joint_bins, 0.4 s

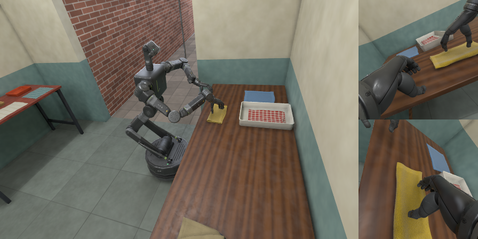R joints 56 11 -41 80 49 -77 -17, 571 -3 48, 4 -2 -100, 53 84 0, 79, tips 15 0 125, 21 93 126, 4 94 125, -13 94 122, -27 92 108. L joints 54 73 -75 133 6 -45 94, 452 209 72, 36 -32 -88, -93 -1 -38, 48, tips 15 -16 124, 21 -78 125, 4 -79 125, -12 -79 122, -27 -81 110. Torso joints 251. Base. Camera 829 -1388 986, -33 74 -58, 94 31 -13

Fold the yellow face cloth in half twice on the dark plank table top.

128 126 127 124 131 130 121 212 128 128 128 128 128 128 128 128 128 128 128 128 128 128 128 112 137 129 134 97 135 150 124 128 128 128 128 128 128 128 128 128 128 128 128 128 128 128 128 128 128 128
